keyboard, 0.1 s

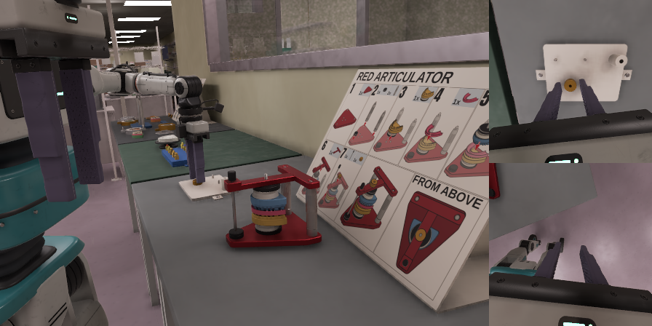R -177 99 355, 0 100 0, -13 0 -99, 43. L -159 303 1035, 0 100 0, 50 0 -87, 40. Base. Camera 1238, -2 25 97, 100 7 0

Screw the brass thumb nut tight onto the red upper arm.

L> f1
